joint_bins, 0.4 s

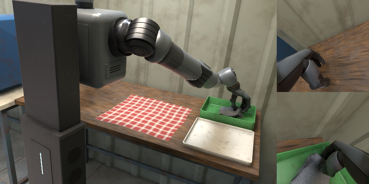R joints 48 36 -45 40 25 -56 73, 728 -444 39, 1 1 -100, 65 -76 0, 16, tips 18 35 122, 25 67 124, 6 67 125, -14 64 121. L joints -13 16 -11 126 -14 -87 48, 445 315 93, -2 -1 -100, -80 -59 2, 46, tips 17 -15 123, 26 -78 124, 6 -78 124, -15 -78 121. Torso joints 703. Base. Camera -588 -648 587, 78 50 -37, 56 -83 6

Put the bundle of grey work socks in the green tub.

126 132 130 136 128 123 128 55 128 125 129 128 129 128 128 128 128 128 128 128 128 128 128 128 128 128 128 123 128 128 128 128 128 128 128 128 128 128 128 128 128 128 128 128
